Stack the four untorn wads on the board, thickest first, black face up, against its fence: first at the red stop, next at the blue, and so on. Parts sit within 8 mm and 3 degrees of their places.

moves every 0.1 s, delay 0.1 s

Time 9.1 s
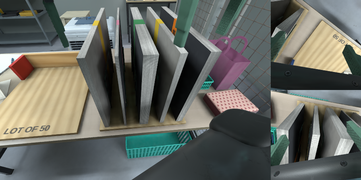C546 R534522310499600500412499452110e607482288 L453525300500600500412500452110e410491238 E472546

hold
R500497500 L500497500e499502503
R500491499e500489494 L501491499e497505507
R500484499501500500500e500479490 L501484499501500500500e497502508
R501478499e500474489 L500477499e499496508
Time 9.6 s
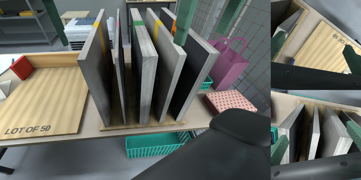C546 R534521311499600501412499452110e606482287 L452524300500600500412500452110e409494240 E472546

R501472498501500501500e499471489 L500471499501500501500e503491507
R501473499e499472490 L501472499e504487504
R501476499e499473492 L501476499e504485501
R500479499e499474493 L500479499e504484500
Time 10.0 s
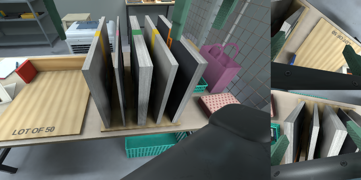C546 R533520314498600502412499452110e604480286 L451523304500600502412500452110e408500246 E472546

R500479499e499474493 L500479499e504484499
R500480500e499474493 L501480500e505484498
R500479500e499474493 L501479500501500500500e506483497
R500481500e499474493 L500480500e507483496
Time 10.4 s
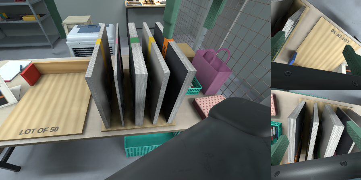C546 R529522319498600502412499452110e600478288 L448524309500600502412501452110e407503252 E472546

R500482500e499474493 L499482500e508483495
R499484501e497474493 L499485501499500500500e510485495
R498489502e495476495 L499491502e511488495
R498497504499500499500e495485500 L499500504498500499500e508497498
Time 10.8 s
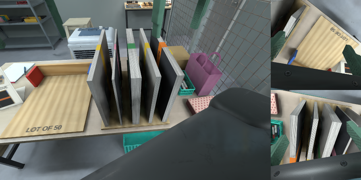C546 R525525327498600502412499452110e595479293 L443527317500600502412500452110e406508258 E472546

R499502504 L498505504e503503501
Le499506503
R500499500500500500500
hold
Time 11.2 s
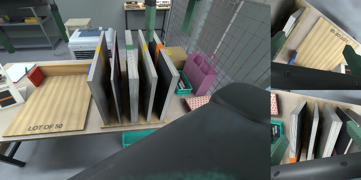C546 R523528331500600500412500452110e592478297 L441531321501600500412501452110e407510260 E472546

hold
E509499
E532498
R500499500 E563497
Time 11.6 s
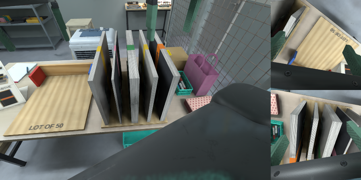C546 R525528331500600500411500454110e593478295 L443531322500600500411501454110e407510262 E473546

E588495
E595495
E580495
E550497
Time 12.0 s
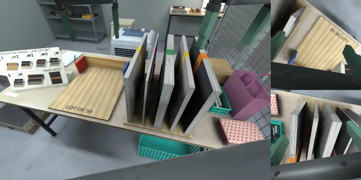C545 R558528316500600501401500487110e610479260 L478531336501600500401501487110e424511292 E493545

hold
hold
hold
hold
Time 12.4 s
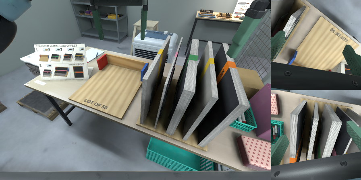C545 R568528308500600501400500499110e613479246 L491531338501600500400501499110e432511301 E500545

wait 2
B500500498
B499500489
B499499473
B498499457
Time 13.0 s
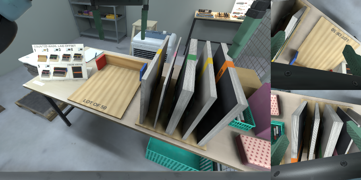C545 R568528308500600501400500499110e613479245 L491531338501600500400501499110e433511301 E500545

B497498444
B497498436
B497498431
B497499433
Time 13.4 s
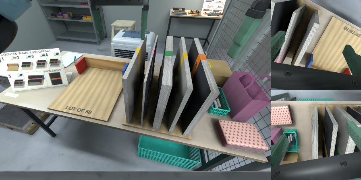C545 R568528308500600501400500499110e612479249 L491531338500600500400500499110e430511300 E500545

B497499438
B497499448
B498499461
B499499477
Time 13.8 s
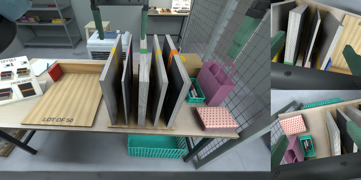C545 R568528308500600501400500499110e613479246 L491531338500600500400500499110e432511302 E500545

hold
hold
hold
hold
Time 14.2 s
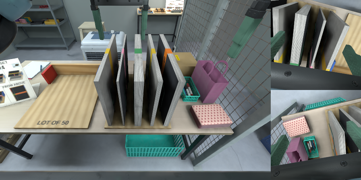C545 R568528308500600501400500499110e613479245 L491531338500600500400500499110e432511301 E500545

hold
hold
hold
hold
R500500500500500500460 L509511500499501496460e496501500
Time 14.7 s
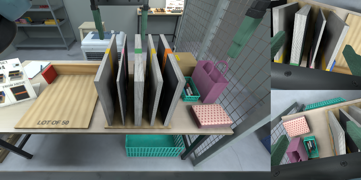C545 R568528308500600501400500499110e613479246 L491531338501600500400501499110e432511301 E500545

L519523499499501492500e493503501
L525530497498501489500e492508503
L527530495498501487500e492515505
L531533491496501485500
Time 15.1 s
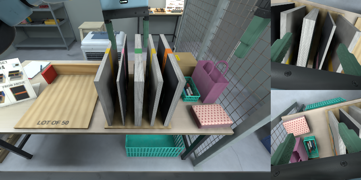C545 R568528308500600501400500499074e613479245 L498539338510599499401510501079e430512302 E500545

L534535487495500483500
L535533484494499483500
L533528481493499483500
L531524478492499483500
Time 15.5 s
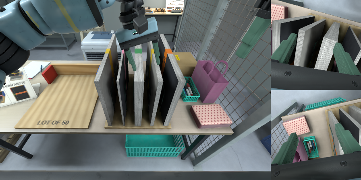C545 R568529309500600501400500499070e613479246 L514555332536593491407536498070e427528306 E500545

L529521477492499483500
L527517476491498483500
L525513476490498484500
L523510476490498485500
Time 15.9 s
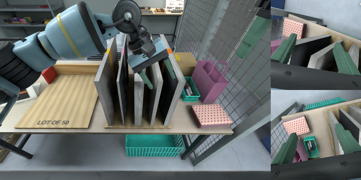C545 R568528309500600501400500499070e613479246 L525563323556581482417555492070e424539308 E500545

L522508475490497485500e495527499
L520505475489497485500e495526498
L518503475488497486500
L515500476488497486500
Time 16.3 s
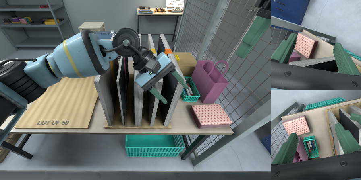C545 R568528309500600501400500499070e613479246 L536567311575561473434571477070e422554307 E500545

R500501500500499500500 L514498477488497487500
R502505497498496501500e508508504 L512497478487497487500
R505510494496492501500e513512506 L511495479487497487500
R508515492494489502500 L510494481487497488500
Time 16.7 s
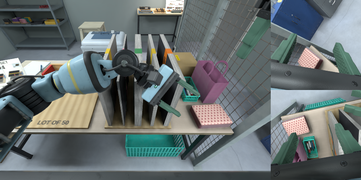C545 R569530307499600499400499495070e616482247 L542566301586539467450577460070e421566304 E500545

R509517491494487502500 L508492481486497488500
R510521489493485503500 L506493483486496488500
R510522488493483504500 L505491485486496489500
R511522488494483504500 L504490487486496489500
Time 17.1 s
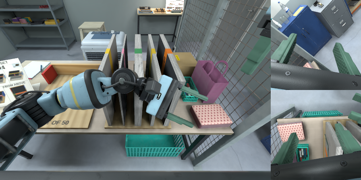C545 R573538303497599489403494475070e623488249 L545562294593516467466575443070e421577300 E500545

R512523488494483505500 L503490488485496489500
R512523489494483505500 L501490489485496490500
R511523489495483505500 L500489491486496490500
R512524489496483506500 L499490493485496490500
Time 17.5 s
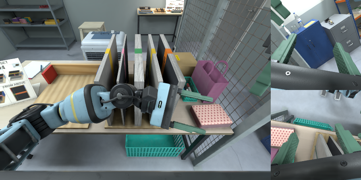C545 R578548299494598479414484452070e630497250 L546558289596495471481564426070e420586295 E500545

R513524489496483506500 L498490494485496490500
R513525489497483507500 L497491496485496490500
R512526490498483507500 L497491498485496490500
R512527491498483507500 L496492500485496491500
